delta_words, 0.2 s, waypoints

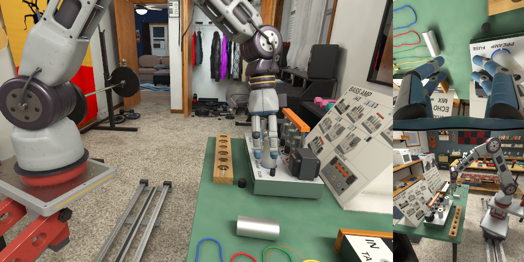R 175 238 529, 10 97 -23, 30 19 94, 53, tips 18 -34 147, 18 35 147, -18 35 147, -18 -34 147. Camera 391, 0 34 94, 100 -1 0

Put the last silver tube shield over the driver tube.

R left 1 down 25 near 49 tipaway 3 ccw 1 tipleft 9 open 1t500500500i500500500m500500501r500500500
